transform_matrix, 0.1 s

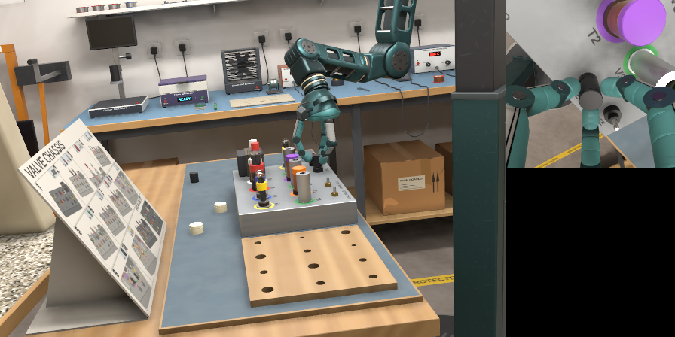R 186 324 99, 9 3 -100, 91 -40 6, 25, tips 0 -21 153, 18 10 153, -18 10 153. Base. Camera -509 1491 452, 59 -77 -26, -81 -58 -10
matrix: 0.395 0.915 0.085 0.186 0.916 -0.399 0.034 0.324 0.066 0.065 -0.996 0.099; gripper: 0.025; thumb: 0.000 -0.021 0.153; index: 0.018 0.010 0.153; middle: -0.018 0.010 0.153
base: 0.000 0.000 0.000

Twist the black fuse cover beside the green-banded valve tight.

matrix: 0.337 0.938 0.082 0.186 0.940 -0.340 0.027 0.323 0.054 0.068 -0.996 0.098; gripper: 0.017; thumb: 0.000 -0.019 0.153; index: 0.013 0.008 0.153; middle: -0.014 0.008 0.152
